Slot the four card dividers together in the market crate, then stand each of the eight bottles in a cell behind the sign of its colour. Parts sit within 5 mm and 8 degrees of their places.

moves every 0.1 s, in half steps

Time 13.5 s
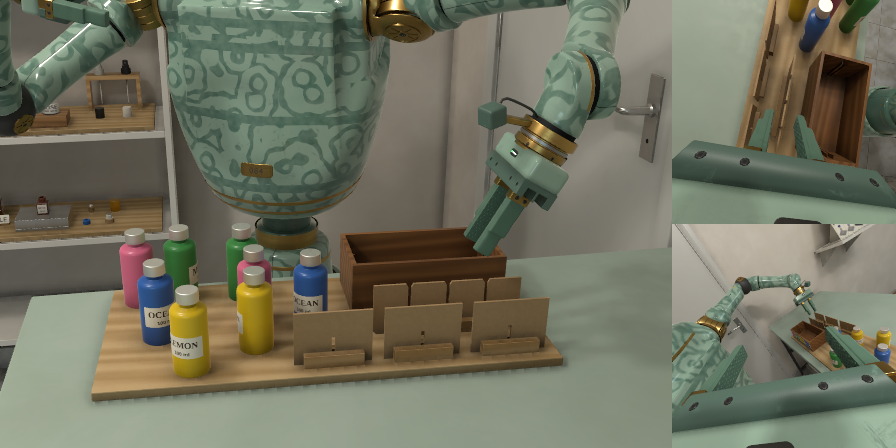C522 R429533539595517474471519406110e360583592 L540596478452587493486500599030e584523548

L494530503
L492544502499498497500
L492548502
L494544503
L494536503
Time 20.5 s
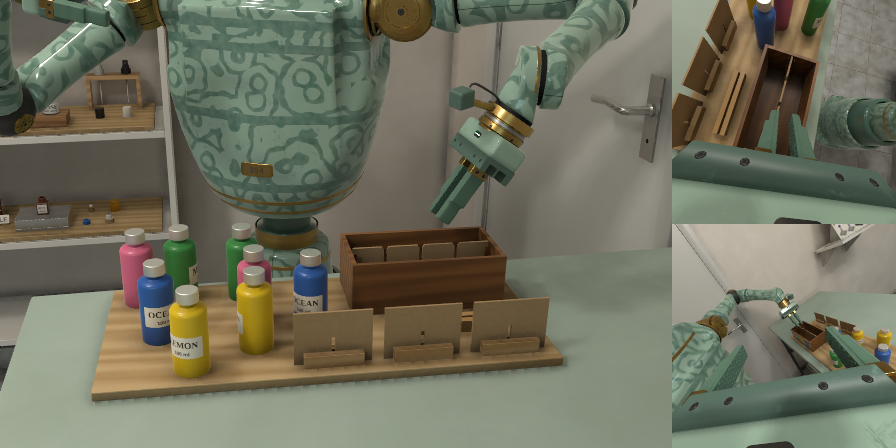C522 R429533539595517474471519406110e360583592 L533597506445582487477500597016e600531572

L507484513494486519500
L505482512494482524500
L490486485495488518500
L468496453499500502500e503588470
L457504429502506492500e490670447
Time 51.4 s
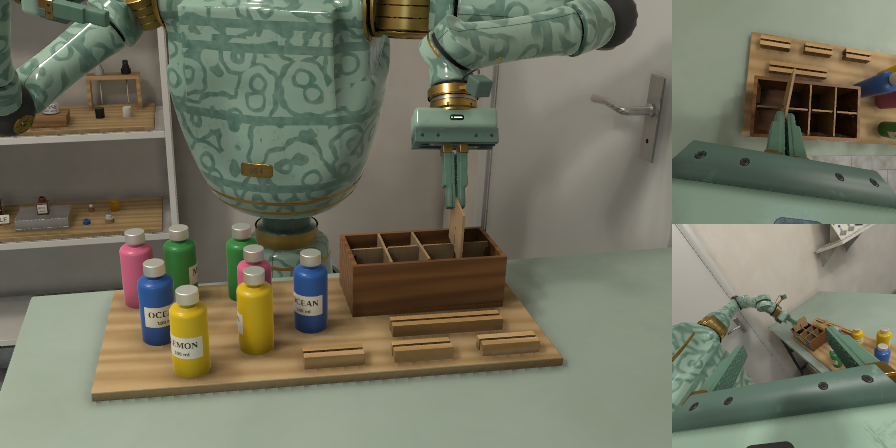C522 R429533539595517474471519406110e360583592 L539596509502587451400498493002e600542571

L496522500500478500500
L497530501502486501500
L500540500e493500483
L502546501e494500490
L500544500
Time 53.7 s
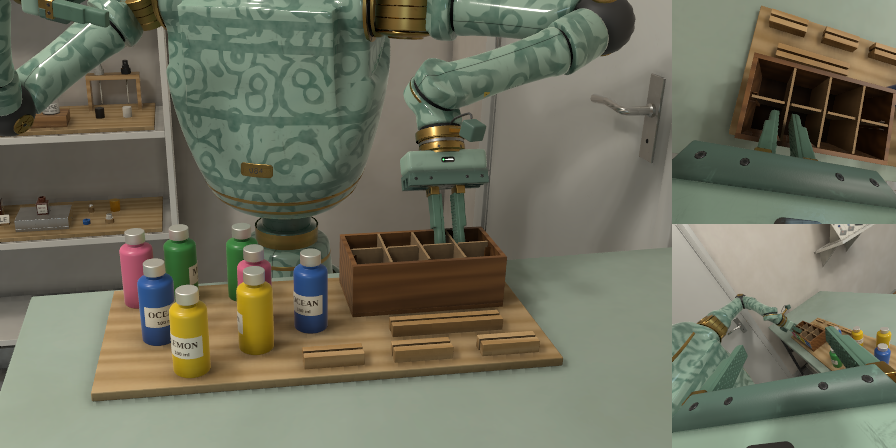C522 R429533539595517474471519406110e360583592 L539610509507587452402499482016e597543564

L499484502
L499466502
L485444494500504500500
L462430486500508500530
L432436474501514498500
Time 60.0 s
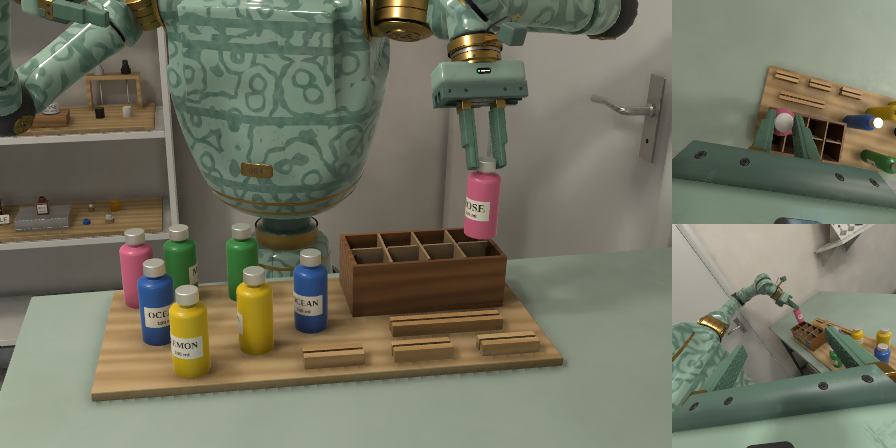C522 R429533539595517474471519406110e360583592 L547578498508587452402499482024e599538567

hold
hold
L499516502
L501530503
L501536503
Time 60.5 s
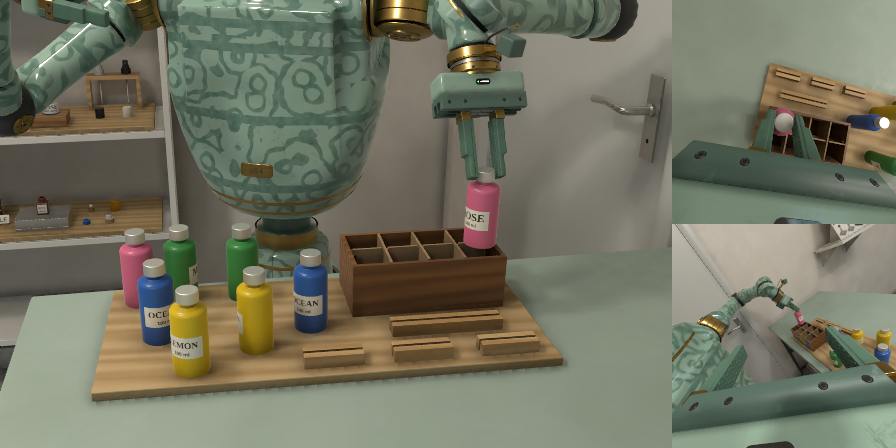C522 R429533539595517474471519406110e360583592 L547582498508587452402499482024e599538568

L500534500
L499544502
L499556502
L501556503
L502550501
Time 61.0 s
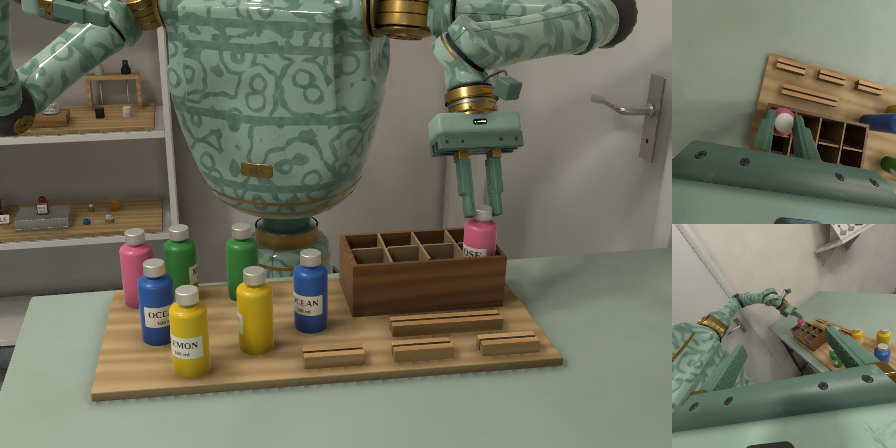C522 R429533539595517474471519406110e360583592 L547596498508587452402499482024e599540568

L500538500
L499526502
L499512502
hold
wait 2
L500500500500500500500
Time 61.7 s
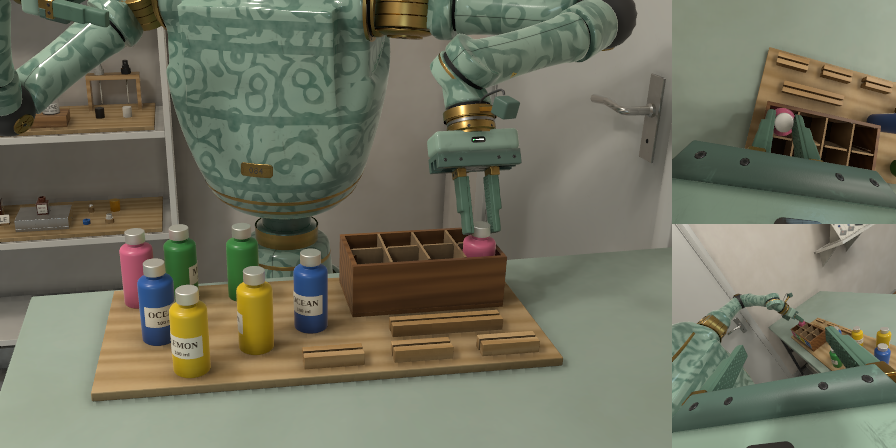C522 R429533539595517474471519406110e360583592 L547600498508587451402500482024e599541567

hold
hold
hold
L500500500500500500511
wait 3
L501490503
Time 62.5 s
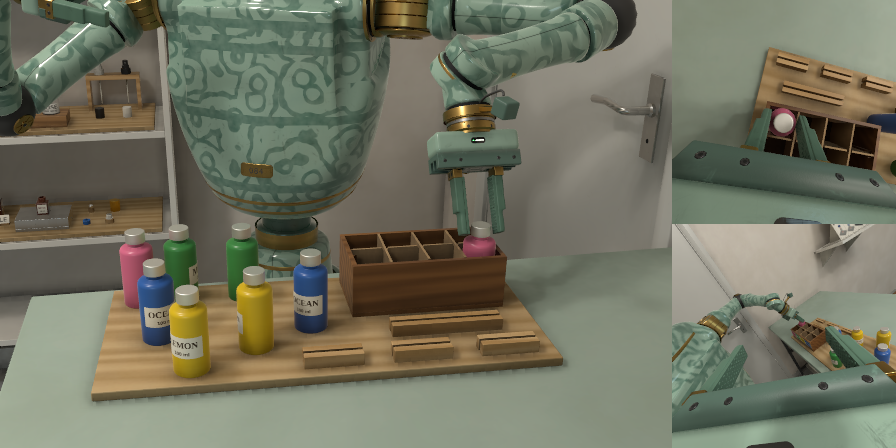C522 R429533539595517474471519406110e360583592 L547600498508587451402500482035e599541567

L499470502
L481458501502504501500
L441464500502510501500
L404476500500518500511
L386486500500522500500
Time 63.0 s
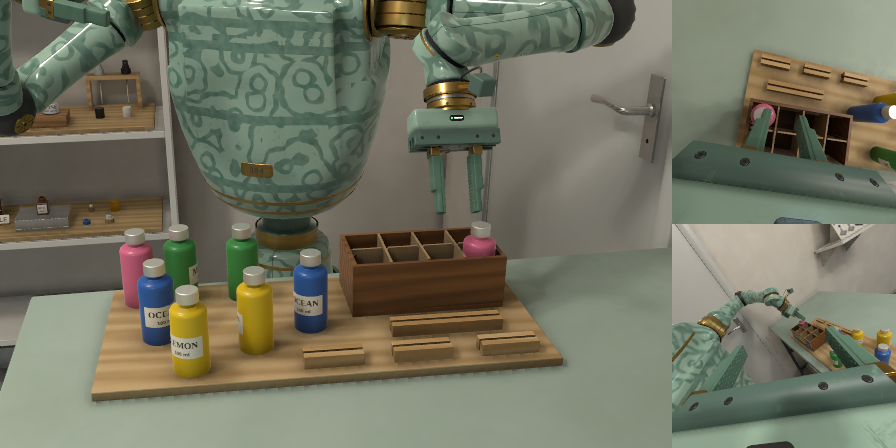C522 R429533539595517474471519406110e360583592 L536593498505587451401499489043e595538560

L384492501500522500500e437474418
L382494500500520500500e435474419
L382494500499522502500e423478424
L385498499500522500500
L385496499499522502500
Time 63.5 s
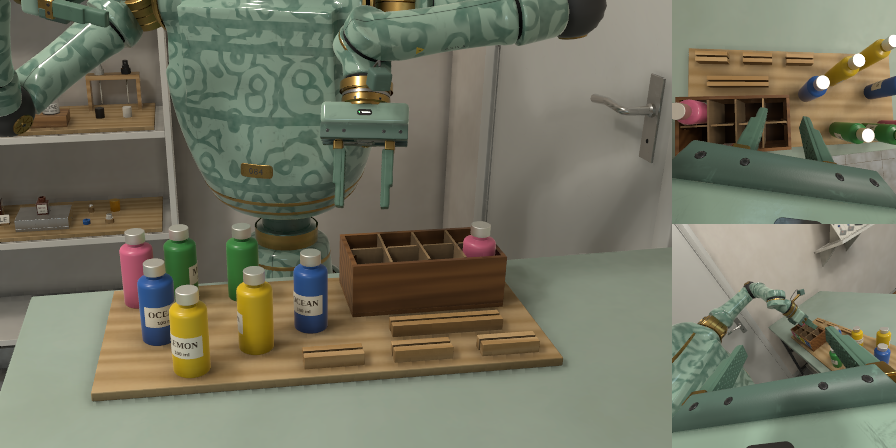C522 R429533539595517474471519406110e360583592 L505591497496587451400500509046e576532539

L384500503499522502500
L384500501499522502500
L382500500500522500500
L384500501500522500500
L384500501499522502500e409498471
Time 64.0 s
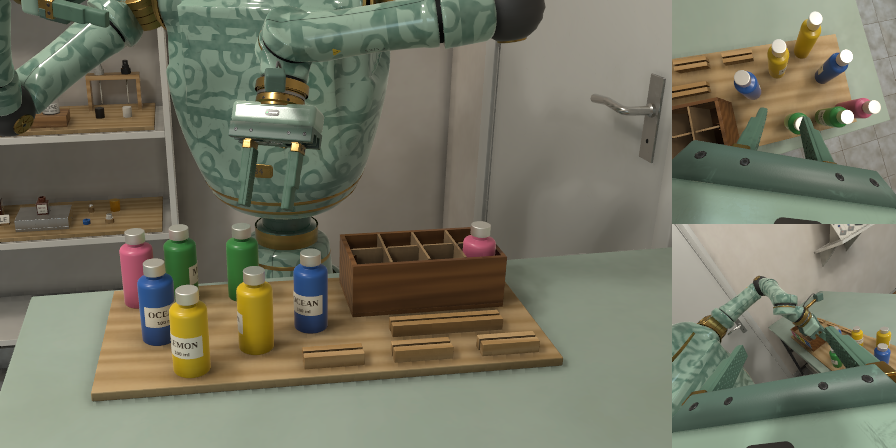C522 R429533539595517474471519406110e360583592 L474591496487587453404501528046e552532526

L384500501499522502500
L384500501499522502500
L388502501501522503500
L398504499501520503500
L416504500499516502500
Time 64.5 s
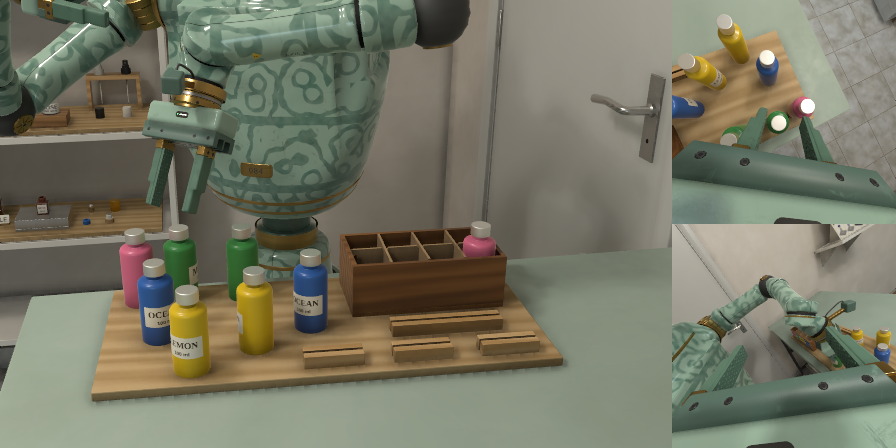C522 R429533539595517474471519406110e360583592 L444592496477587457411500546046e527533522

L441506500499512502500
L467504498
L488502498
hold
hold
hold
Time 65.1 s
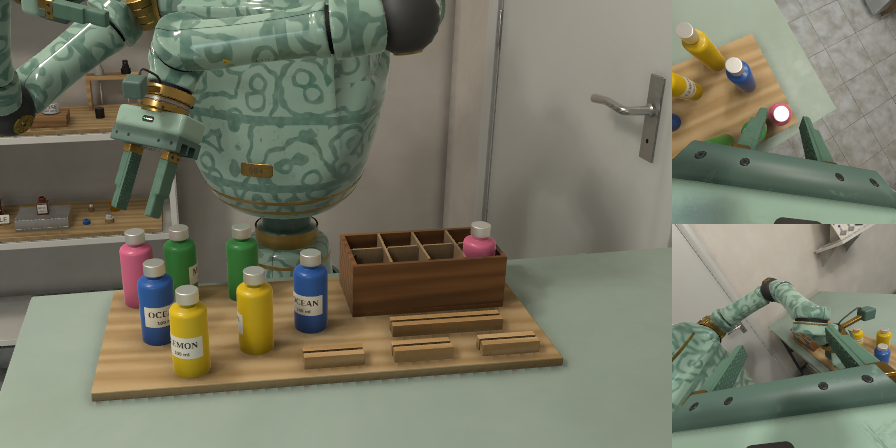C522 R429533539595517474471519406110e360583592 L436593496475587457414499550046e520535522

hold
hold
L498512495
L495524488
L495528488
L497526489498500499500
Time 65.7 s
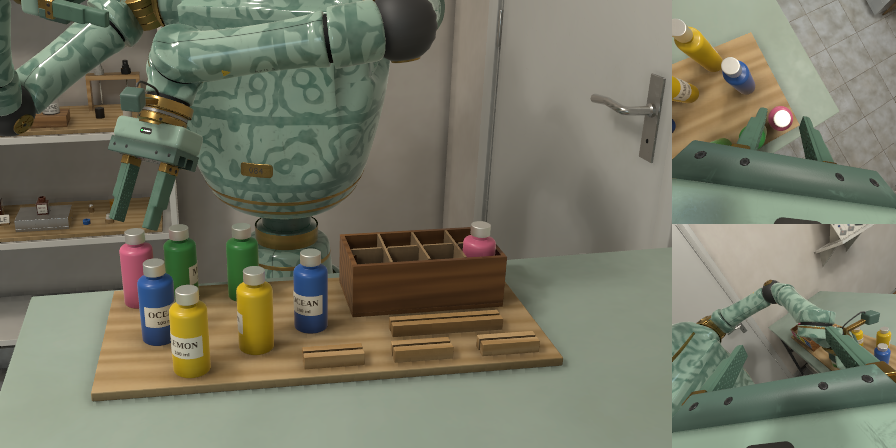C522 R429533539595517474471519406110e360583592 L435597494475587457414499550046e519538522

L498524495
L498518499
L499510502
hold
hold
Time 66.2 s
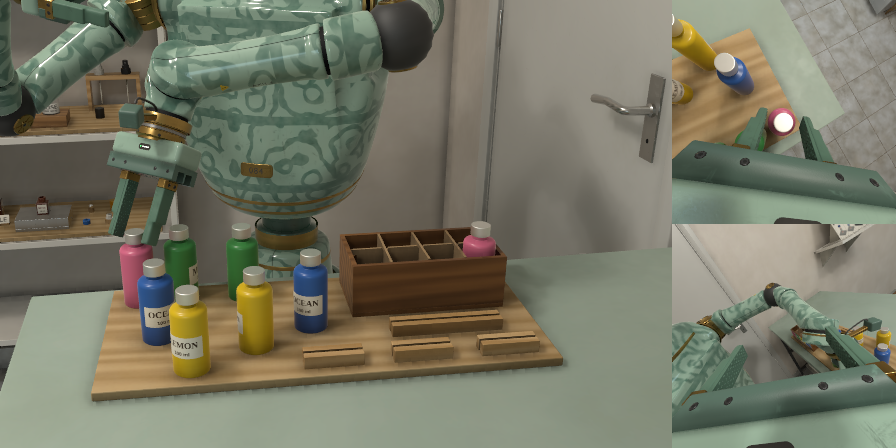C522 R429533539595517474471519406110e360583592 L435601493475587457414500550046e518540522

hold
L502498501500500500474
hold
hold
hold
L500488500
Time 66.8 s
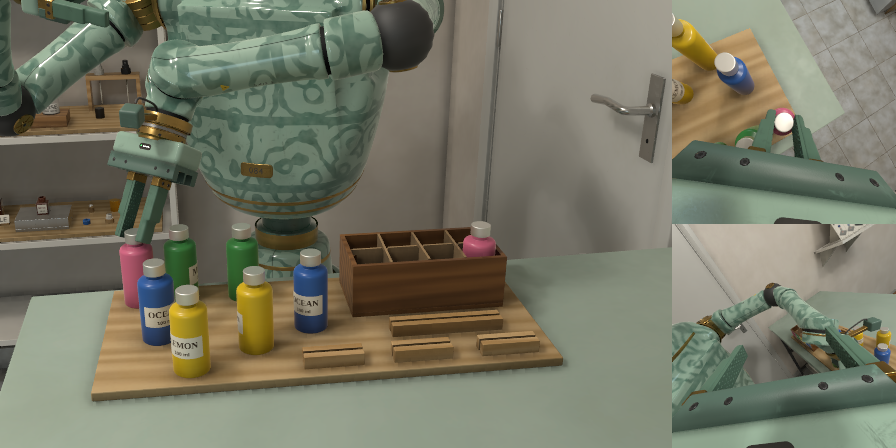C522 R429533539595517474471519406110e360583592 L435601493475587457414500550024e518540522

L500468500500500500495
L500440500
L502414501
L504396502
L504392502
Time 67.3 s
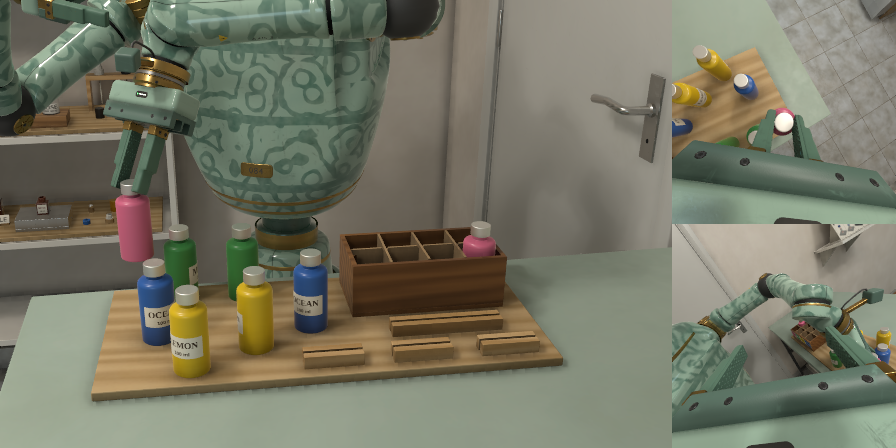C522 R429533539595517474471519406110e360583592 L435582493475587457414500550024e520531523

L506390501
L511392501
L532412504500494500500
L565446510500488500500
L595476513500482500500
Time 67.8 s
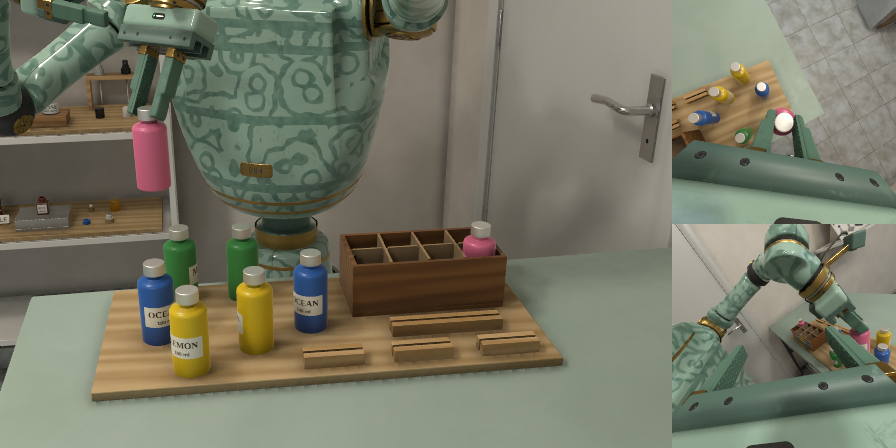C522 R428533539595517474471519406110e360583592 L444560494477587456411499545024e526517526

L609492513500480500500
L612498515501480498500
L612500515501478498500
L612500515501478498500
L612500515501478498500
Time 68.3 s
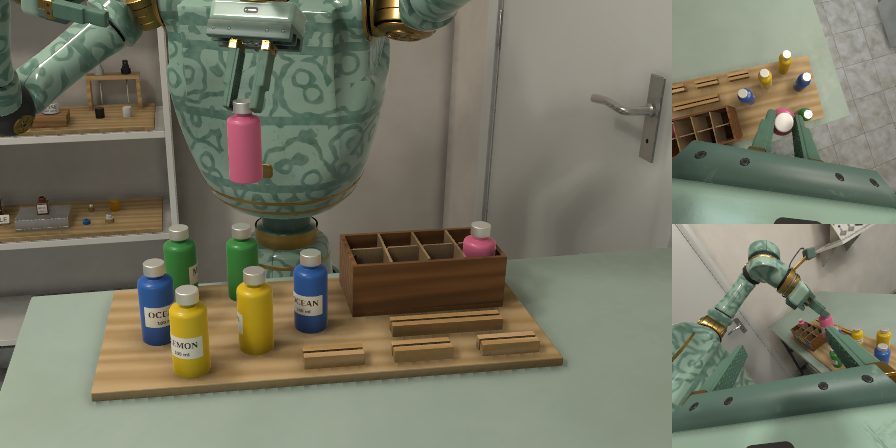C522 R429533539595517474471519406110e360583592 L473560499485587453404499528024e550515530

L612502515501480498500
L612502515500480500500
L612500515500478500500e590508549
L612500515501478498500e584506555
L611500517501478498500e580516557
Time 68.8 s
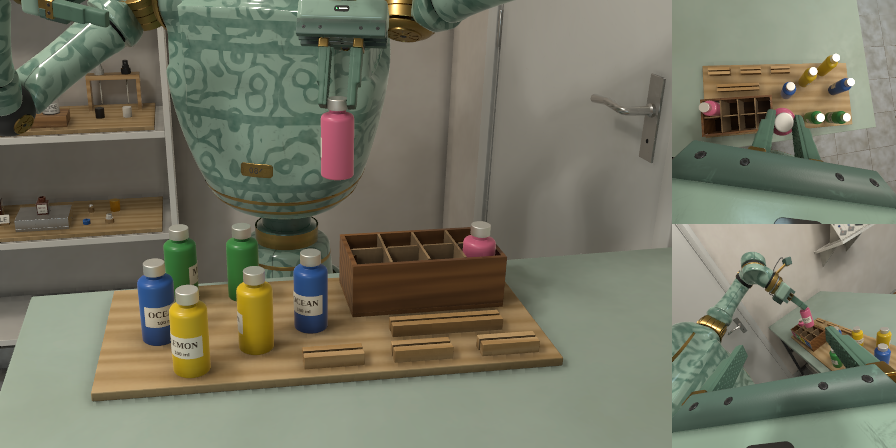C522 R429533539595517474471519406110e360583592 L502560503494587451401499510024e574517541

L611500517501478498500
L614500516500478500500
L614502516500478500500
L611508517501480498500
L608516515501480498500
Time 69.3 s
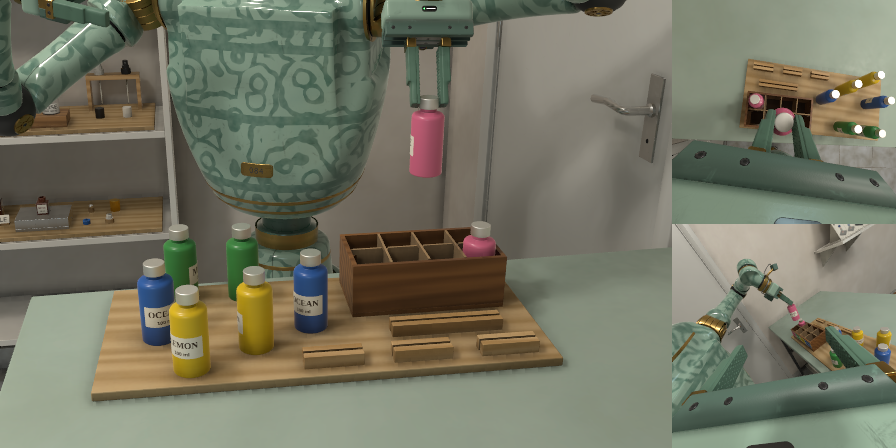C522 R429533539595517474471519406110e360583592 L531561507503587451400498492024e593527559

L595532513500482500500
L574550510500484500500
L548554508
L522542505501496498500
L507524504
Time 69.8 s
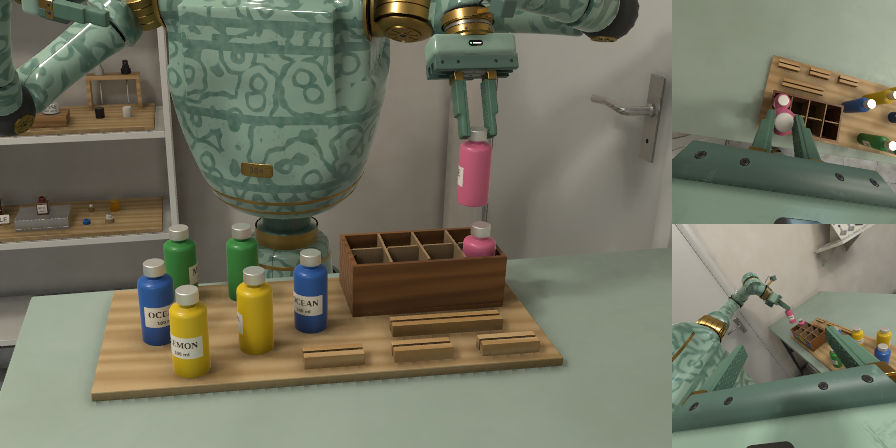C522 R429533539595517474471519406110e360583592 L545572510507587452402499483024e601539572

L502510501
L500502500
hold
hold
hold
L497516501
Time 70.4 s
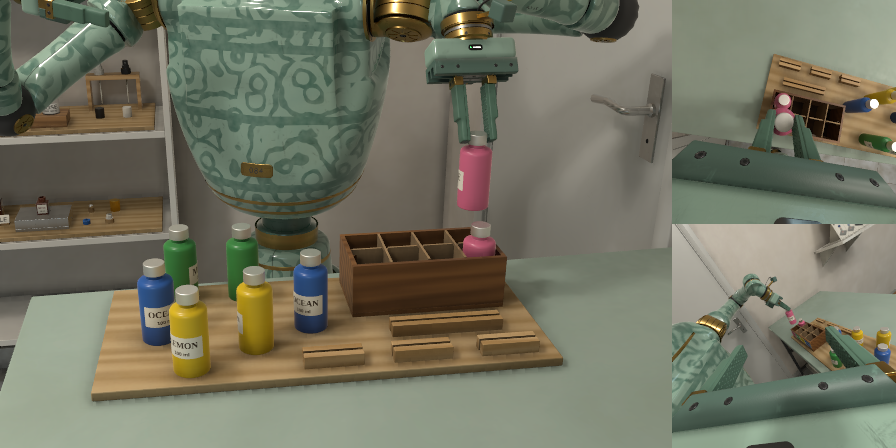C522 R429533539595517474471519406110e360583592 L545573510507587452402499482024e601539572

L496534500
L496544500
L499546502
L501542503
L501536503
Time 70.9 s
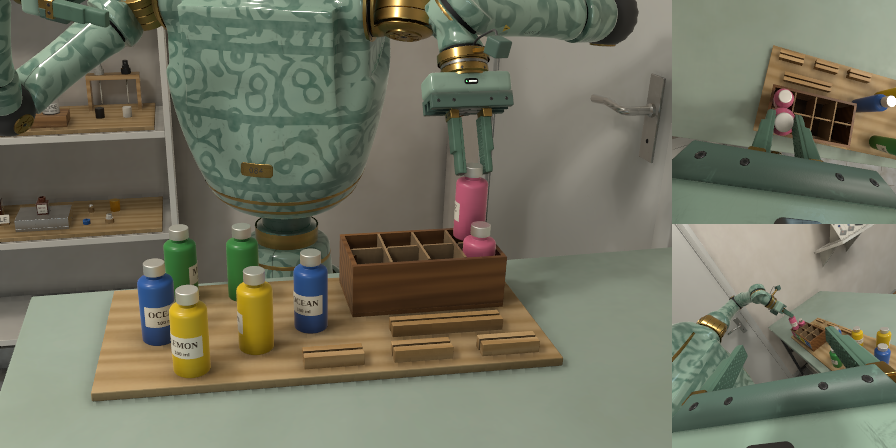C522 R429533539595517474471519406110e360583592 L545585509507587452402499482024e601541573

L499544502
L499556502
L500556500
L500546500
L501536503
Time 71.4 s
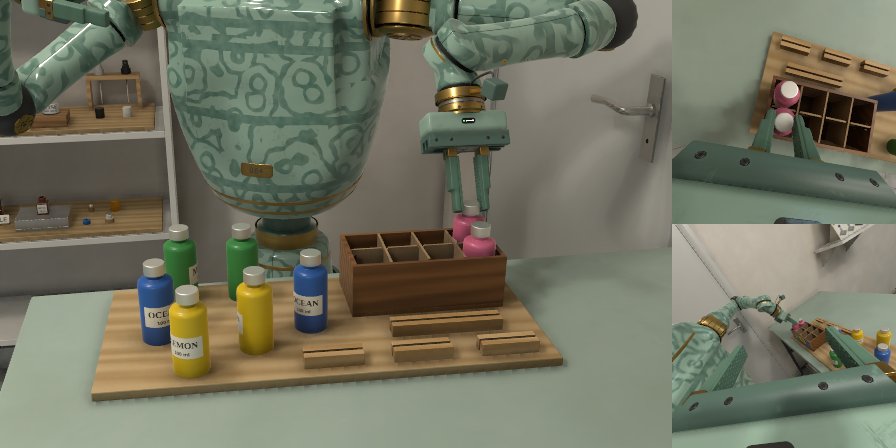C522 R429533539595517474471519406110e360583592 L545598509508587452402499482024e601542573

L501524503
L499512502
L500502500
hold
hold
